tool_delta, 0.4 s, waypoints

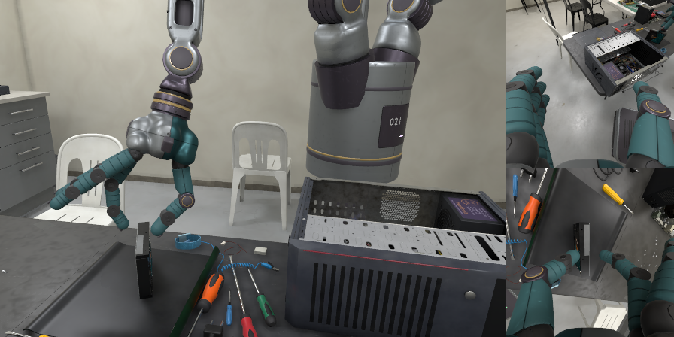R -233 348 690, -25 92 -29, -91 -32 -25, 45, tips 0 -38 232, 37 160 210, 0 35 235, -37 165 206. L 748 103 819, -55 54 -64, -75 1 66, 202, tips 0 120 232, 37 -117 234, 0 -117 234, -37 -117 234. Camera 489, 0 31 95, 100 -2 0

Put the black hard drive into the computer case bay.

R498489519501500501493t500503499i500503496m500495499r500499501 L500500500500500500500
